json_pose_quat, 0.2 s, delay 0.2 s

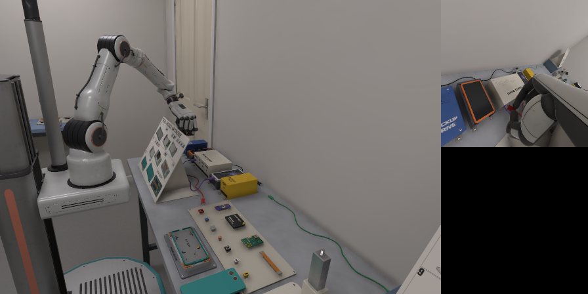R 541 282 159, -2 -3 -100, 50 -87 2, 0, tips 24 52 154, 26 80 156, 9 64 89, -15 61 79, -31 59 72. Base. Camera 96 -1029 590, 42 84 -33, 90 -44 4
{"arm": {"position": [0.541, 0.282, 0.159], "rotation": [0.012, 0.966, 0.259, -0.013], "gripper": 0.000, "thumb": [0.024, 0.052, 0.154], "index": [0.026, 0.080, 0.156], "middle": [0.009, 0.064, 0.089], "ring": [-0.015, 0.061, 0.079], "little": [-0.031, 0.059, 0.072]}, "base": [0.000, 0.000, 0.000]}

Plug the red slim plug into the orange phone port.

{"arm": {"position": [0.534, 0.298, 0.106], "rotation": [0.005, 0.993, 0.116, -0.002], "thumb": [0.026, 0.061, 0.149], "index": [0.027, 0.070, 0.151], "ring": [-0.015, 0.062, 0.079], "little": [-0.030, 0.059, 0.073]}}
